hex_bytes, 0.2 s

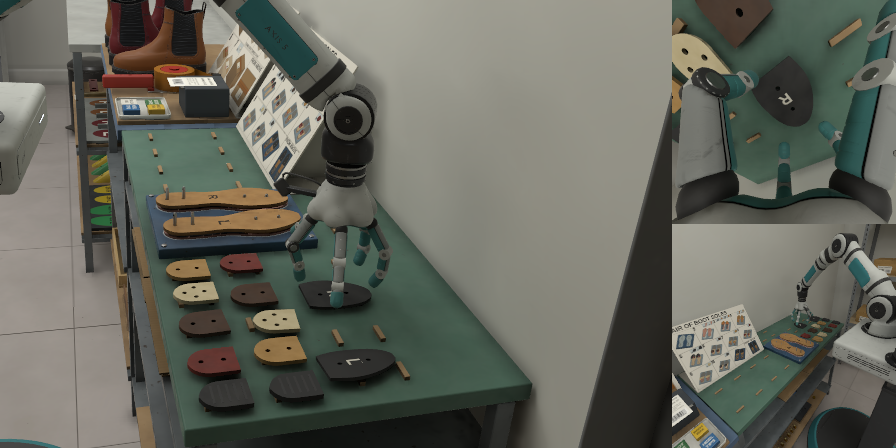R 47 584 1087, 0 100 0, 96 0 29, 100, tips 0 -58 147, 113 -37 129, 34 46 147, -34 48 147, -113 -37 129. Base. Camera 641, 3 42 91, 100 -8 0

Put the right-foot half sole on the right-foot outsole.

8067FA8658008008005DC800800800800800800800800800800800800800800800800800800
